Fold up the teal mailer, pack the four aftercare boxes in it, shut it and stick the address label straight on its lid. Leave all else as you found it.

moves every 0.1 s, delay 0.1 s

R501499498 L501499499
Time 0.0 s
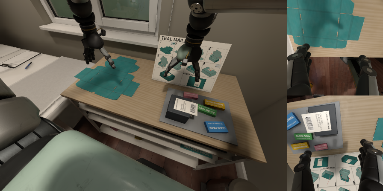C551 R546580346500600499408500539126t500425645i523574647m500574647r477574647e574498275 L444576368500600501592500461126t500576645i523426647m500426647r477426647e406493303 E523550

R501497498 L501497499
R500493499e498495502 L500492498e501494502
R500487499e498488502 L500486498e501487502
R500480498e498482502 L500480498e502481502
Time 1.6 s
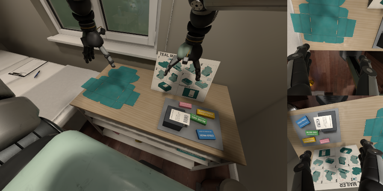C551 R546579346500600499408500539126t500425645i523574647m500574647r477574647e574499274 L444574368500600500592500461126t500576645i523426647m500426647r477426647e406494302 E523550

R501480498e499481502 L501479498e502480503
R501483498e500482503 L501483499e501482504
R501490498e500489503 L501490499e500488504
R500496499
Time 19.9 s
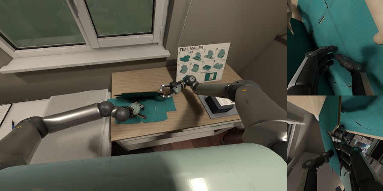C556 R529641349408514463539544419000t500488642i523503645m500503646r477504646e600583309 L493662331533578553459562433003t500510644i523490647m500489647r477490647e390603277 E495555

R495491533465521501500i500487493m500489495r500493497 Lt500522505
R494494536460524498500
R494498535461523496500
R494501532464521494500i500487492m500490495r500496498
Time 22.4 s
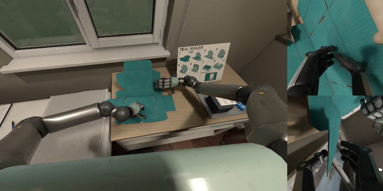C556 R526639375401510509487457410035t500470644i523522646m500523646r477523646e609582303 L493662331533578553459562433003t500510644i523490647m500489647r477490647e390603277 E495555

Ri500501500
hold
R509498499500501499500
R527496498499503499500
R538496492494506497500
R537498483485509495500
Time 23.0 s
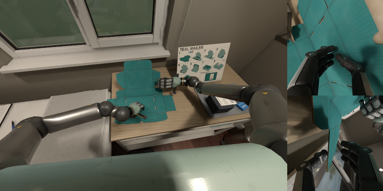C556 R531638374401511512485457411036t500470644i523523646m500523646r477523646e613580301 L493662331533578553459562433003t500510644i523490647m500489647r477490647e391603277 E495555

R526499475476512494500t500501500e533465478
R513501468469515493500t500502500
R503503465465516493500t500503500 L498497502499503501500
R501503463464516492500t500503500e525479468 L496479507497507503500t500521505
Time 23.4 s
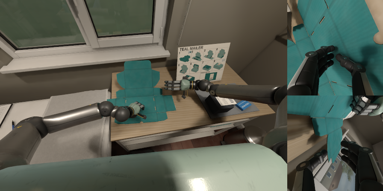C556 R542639365406525523466433433035t500470644i523523646m500523646r477523646e627566291 L493662331533578553459562433003t500511644i523490647m500489647r477490647e390603277 E495555

R501502464464515492500t500503500e519484472 L493474516495513506500
R502502465464515492500t500503500e514485477 L490485527493521509500t500499500
R496503461468516493500e511489480 L487497532491526510500t500487497
R487505453474517494500e509493482 L487501532490527510500t500485497
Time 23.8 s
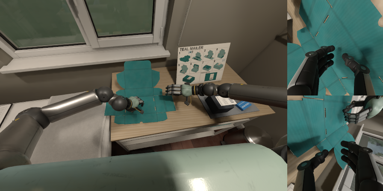C556 R544641350416549525447416487032t500474644i523523646m500523646r477523646e636558277 L490655338535584541441554440021t500528649i523490647m500489647r477490647e392595286 E495555

R477507447483517495500 L490504526492523508500t500488497
R470507447492516495500 L494512517494515506500
R466508445497515495500 L496518509497508503500
R465508447499514496500 L498518503499503501500
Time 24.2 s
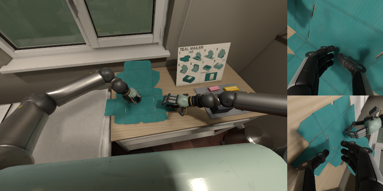C556 R535644328428562530443422524031t500475644i523523646m500523646r477523646e640557269 L486658348534592518418539457007t500514646i523490647m500489647r477490647e400587296 E495555

R461512452499514497500e488528520 L498515500
R458518464499514498500
R460523477499512498500 L501507500500500500500t500504502
R466526487500509499500 Lt500506503
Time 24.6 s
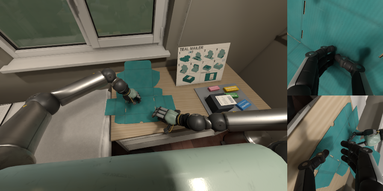C556 R519649310438566543446425538031t500475644i523523646m500523646r477523646e635569278 L486662350534593516417538460000t500507643i523490647m500489647r477490647e401588297 E495555

R478524494500506500500 Lt500508504
R491520497 Lt500510505
R498513499501500500500 Lt500511505
R500506500 Lt500512505
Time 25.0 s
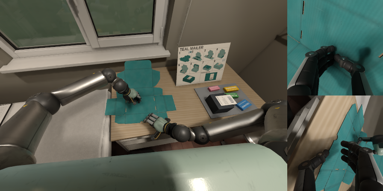C556 R510659306443567547449426544031t500475644i523523646m500523646r477523646e624585286 L486663350534593516416538460000t500506642i523490647m500489647r477490647e402588297 E495555

Rt500497501 Lt500513505
Rt500495502 Lt500514506
Rt500494503 Lt500515506
R499500503t500493503 Lt500515506
R498498506500501500500t500492503 Lt500516506
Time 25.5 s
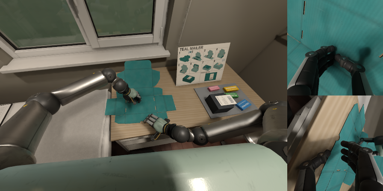C556 R509660306443567548449426543026t500479643i523523646m500523646r477523646e623586286 L486662351534593516416538460001t500508643i523490647m500489647r477490647e402588297 E495555

R497497509500502500500t500492503e496496508 Lt500517506
R498498510t500492502
R499498509501500500500 L499507498t500518506
R501494505501500501500 Lt500518506
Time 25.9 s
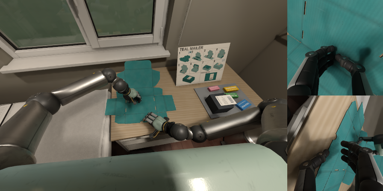C556 R508659308444567548450426544031t500475645i523523646m500523646r477523646e622585288 L486662351534593516416538460002t500509644i523490647m500489647r477490647e402588297 E495555

R501490504502500501500 Lt500519506
R501487503502500501500t500499500
R500484505502500502500 Lt500520506
R500481508502500502500t500503499 Lt500521506
